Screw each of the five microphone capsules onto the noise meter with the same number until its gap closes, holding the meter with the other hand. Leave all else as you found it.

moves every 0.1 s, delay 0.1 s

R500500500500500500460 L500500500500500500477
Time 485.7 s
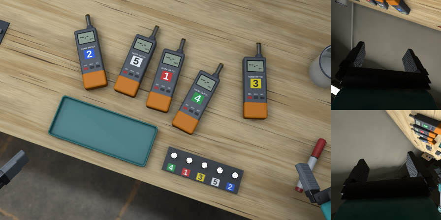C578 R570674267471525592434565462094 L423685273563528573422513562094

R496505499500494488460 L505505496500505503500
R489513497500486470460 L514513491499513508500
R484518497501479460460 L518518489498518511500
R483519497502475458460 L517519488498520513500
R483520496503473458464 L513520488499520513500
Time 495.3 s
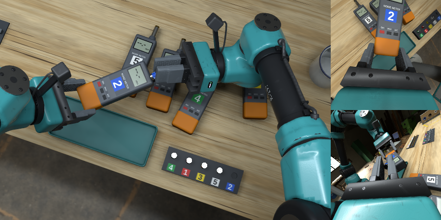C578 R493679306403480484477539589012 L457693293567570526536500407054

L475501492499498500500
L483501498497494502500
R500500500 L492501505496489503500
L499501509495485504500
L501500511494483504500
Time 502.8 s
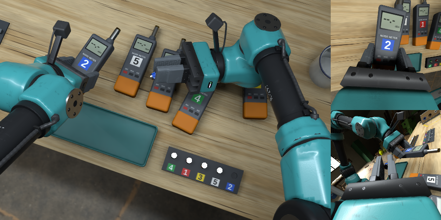C578 R493679306403480484477539589012 L454701310536584540582492443054

L505492484505518496500
L504492484505518496500
L503492484506518496500
L504492483506518496500
L504493483507518495500
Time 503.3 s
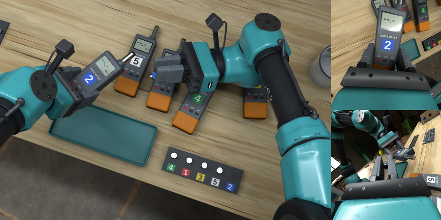C578 R493679306403480484477539589012 L457697301554577533559494419054

L504493483507518495500
L503493485507516495500
L502495490505510497500
hold
hold
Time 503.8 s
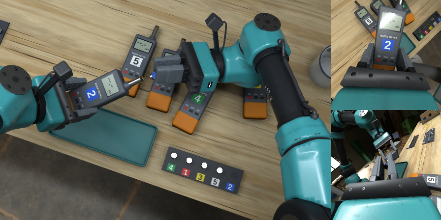C578 R493679306403480484477539589012 L459693294567569527536501407054

hold
hold
R497501500
R493501499
R492501499
R493500499499499500500
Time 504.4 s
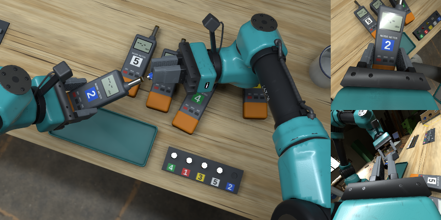C578 R491679305403480484477539589012 L459693294567570526536500407054

hold
R499500500
hold
hold
R499501500
R497502499
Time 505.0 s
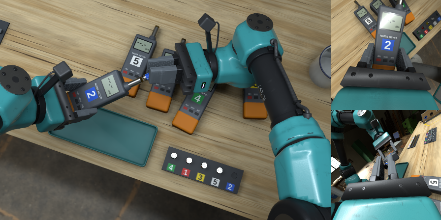C578 R490679305403480484477540588012 L459693294567570526536500407054

hold
R498501499
R498501499
R498500499499501499500
R499500500493503497500 L500499500500500499500
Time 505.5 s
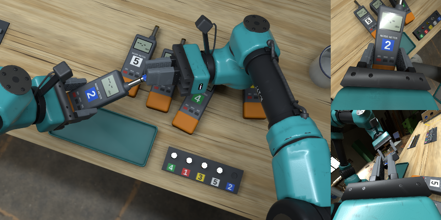C578 R488680305403480484477540588012 L459693294567570526536500407054

R499501501485505494500
R499502502478507491500
R499502503472508489500 L501499500
R499503503470509488500
R500504502469510488500
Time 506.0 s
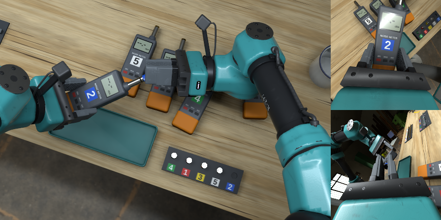C578 R488681306401490498492568573012 L459693294567569526536500407054

R500503501469510488500
R500503501469509488500
R500503501469509488500
R500504501469510488500
R500503500470510488500
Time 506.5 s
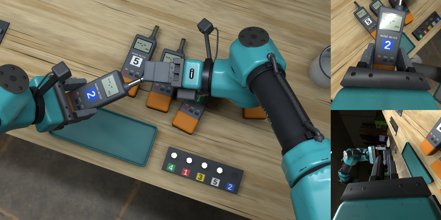C578 R488683307403520515523596516012 L459693294568569526536500407055

R500503500470509488500
R500503500469509488500
R500503499470510489500
R501502499470510488500
R501502498470509488500
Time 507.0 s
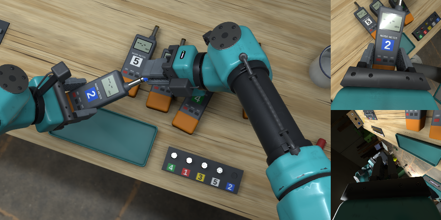C578 R489685306414550511541581458012 L459693294568568526536500407054

R500502498469509488500
R500502498469510488500
R500501497469510489500
R501501497469509489500
R501500497469509488500
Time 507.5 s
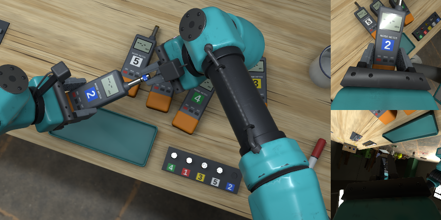C578 R490686305428569490543533416012 L459693294568568527536500407054

R500500496469510488500
R500499496469510489500
R500499496470509489500
R500500498481505493500
R499500499
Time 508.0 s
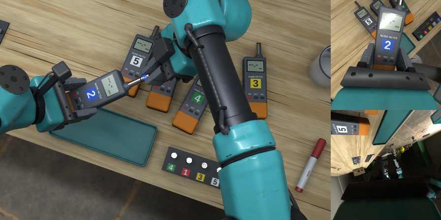C578 R490686303440571463528475407012 L459693294567569527537500407055

hold
hold
R499499500500500500515
hold
hold
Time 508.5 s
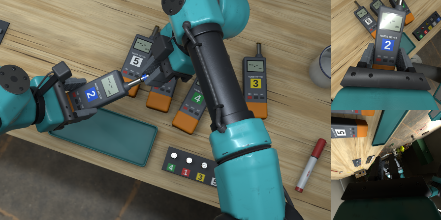C578 R490686303440570461528473408022 L459693294567569526536500407054

hold
R500500500503499502500
R499500502518494510500
R498500503534489518500
R498499503539487521500
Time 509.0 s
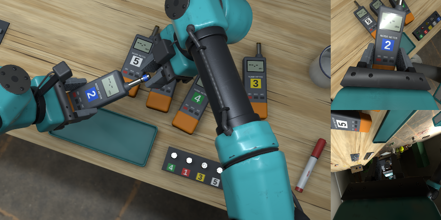C578 R490686304435570470535493407027 L459693294567569526536500407054

R498498503539486521500
R498498503538486520500
R498498502537486518500
R498497502537486518500
R499497501537484518500
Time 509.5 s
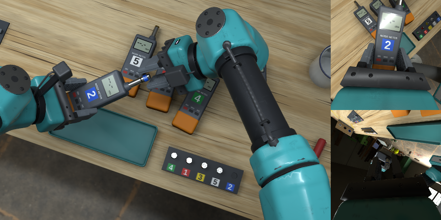C578 R488685305415553495545567440027 L459693294567569526536500407054

R498497501538483517500
R498497500537483516500
R498497499539482517500
R500497498542481517500
R500497498545480516500
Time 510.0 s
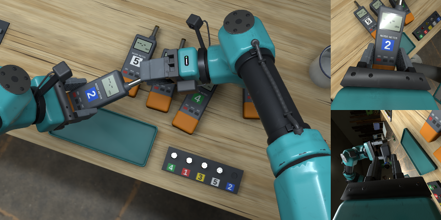C578 R487683305404528495528596505027 L459693294567569526536500407054

R499498497547479516500
R499499497548480515500
R500500497549481515500
R500500497551481514500
R500501498550482513500
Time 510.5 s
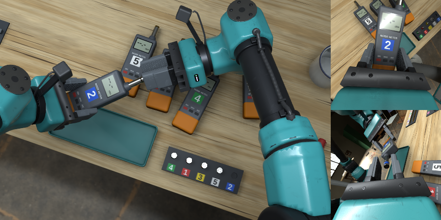C578 R487682304404512475485556582027 L459693294567569526536500407054

R500501498551483513500
R501502498551485513500
R500501499551487513500
R500501500551488513500
R500501500549489514500
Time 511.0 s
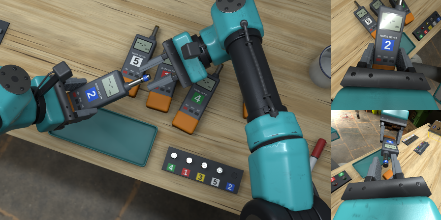C578 R487683303410522461456454577027 L459693294567569526536500407054

R500501501547490514500
R500501501533493510500
R500500500514497504500
hold
R500500500
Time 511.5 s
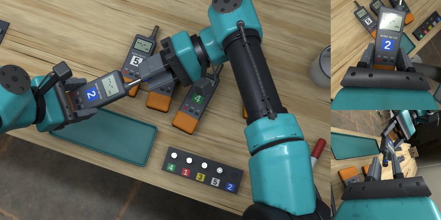C578 R487683303411527464461414532027 L459693294567569526536500407054

R500500500500500500481
hold
hold
hold
hold
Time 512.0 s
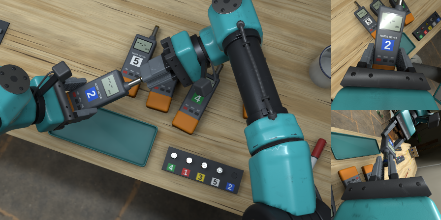C578 R487683303411527464461414532013 L459693294568569526536500407054

R500500500486505494500
R500500500466511487496
R500500500455514483500
R500500500453514482500
R500499500452515482500
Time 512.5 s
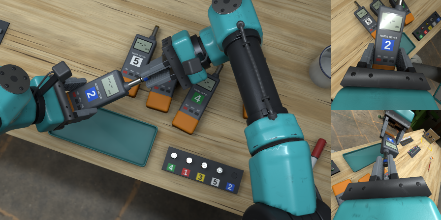C578 R487683303411527464455450574012 L459693294568569526536500407054

R500500500453515482500
R500500500453515482500
R500500500453515482500
R500499501453515482500
R500500501452515482500
